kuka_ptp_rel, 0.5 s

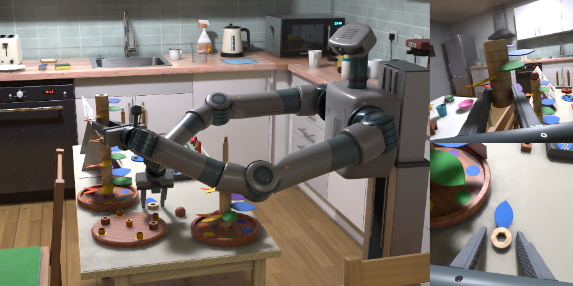R joints 91 0 -119 50 -93 92 -44, 756 -144 20, 4 -54 -84, -100 -7 0, 58. L joints 74 18 -36 51 114 -50 -60, 917 60 379, 48 -88 1, -88 -48 0, 39. Torso joints 568. Base. Camera 867 1934 868, -16 -95 -29, -99 16 0

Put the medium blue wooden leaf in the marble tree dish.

R: PTP_REL {A1 0.08, A2 0.31, A3 -0.09, A4 0.72, A5 -0.16, A6 -0.20, A7 -0.06}
R: GRIP(26.9)
L: GRIP(27.0)
